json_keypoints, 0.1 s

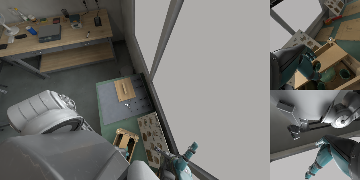R 255 -161 706, 67 20 72, -68 -23 70, 96, tips 15 -12 123, 21 106 124, 4 106 125, -13 107 122. L -6 -18 215, 0 2 -100, -41 91 1, 51, tips 15 -12 124, 24 -79 125, 6 -78 125, -10 -43 55. Base. Head 45 69. Camera 200 39 1013, 26 26 -93, 71 -71 0
{"right": {"points": [174.7, -185.8, 620.4, 294.1, -147.8, 666.0, 215.4, -174.8, 746.8], "thumb": [14.9, -12.1, 123.0], "index": [21.1, 105.7, 124.2], "middle": [3.9, 106.4, 125.3], "ring": [-12.5, 106.8, 121.6]}, "left": {"points": [-5.6, -19.8, 335.0, -20.1, 14.6, 215.5, 8.8, -50.4, 214.4], "thumb": [15.0, -12.5, 124.5], "index": [24.1, -78.7, 125.1], "middle": [6.2, -78.4, 125.4], "ring": [-9.8, -43.3, 55.5]}, "base": [0.0, 0.0, 0.000], "head": [0.784, 1.200]}

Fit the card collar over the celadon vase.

{"right": {"thumb": [14.9, -12.0, 123.1], "index": [21.1, 105.6, 124.2], "middle": [3.9, 106.3, 125.3], "ring": [-12.6, 106.7, 121.6]}, "left": {"points": [-6.9, -21.1, 333.9, -17.6, 7.1, 214.5, 5.1, -44.0, 213.5], "thumb": [15.8, -29.0, 122.5], "index": [23.7, -72.5, 124.3], "middle": [5.5, -70.3, 123.4], "ring": [-9.8, -42.9, 55.9]}, "head": [0.782, 1.200]}
